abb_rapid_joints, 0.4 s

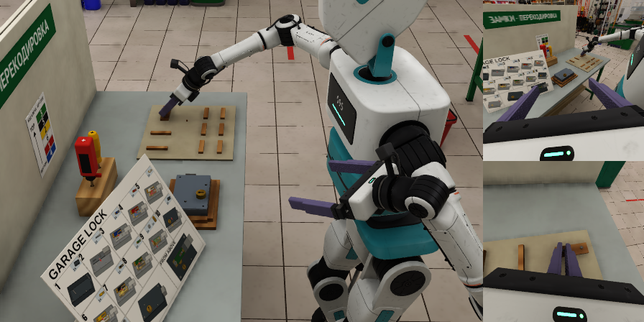R joints 78 76 -96 85 -126 44 57, 573 -586 27, 57 -30 -77, -47 -88 1, 8. L joints -28 51 79 143 -49 81 -10, 274 247 319, 53 -75 -41, -78 -62 13, 128. Torso joints 388. Base. Camera 573 1113 1043, -13 -80 -59, -99 16 0
T_ROB_R: MoveAbsJ [77.7,75.5,-96.5,84.8,-126.4,43.6,57.2], vmax, fine, tool0;
T_ROB_R: g_MoveTo 8.3;
T_ROB_L: MoveAbsJ [-28.3,50.7,79.5,143.1,-49.2,81.4,-10.3], vmax, fine, tool0;
T_ROB_L: g_MoveTo 128.0;
Set_torso [388.3];
Set_base [0.0,0.0,0.0];

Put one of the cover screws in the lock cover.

T_ROB_R: MoveAbsJ [78.3,75.9,-96.0,85.4,-125.8,44.6,56.4], vmax, fine, tool0;
T_ROB_R: g_MoveTo 0.1;
